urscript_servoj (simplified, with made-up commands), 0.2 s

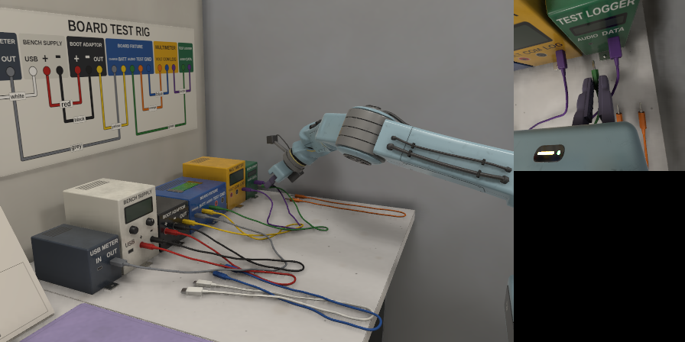R joints 4 77 -68 63 -47 -71 -60, 774 -325 53, 71 0 -71, 0 -100 0, 8. Torso joints 463. Base. Camera 279 797 393, 42 -88 -24, -90 -43 0
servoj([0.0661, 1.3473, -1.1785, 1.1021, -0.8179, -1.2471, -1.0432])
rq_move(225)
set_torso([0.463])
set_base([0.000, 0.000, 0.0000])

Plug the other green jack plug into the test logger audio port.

servoj([0.0845, 1.3647, -1.1820, 1.0287, -0.8402, -1.2256, -0.9967])
rq_move(255)
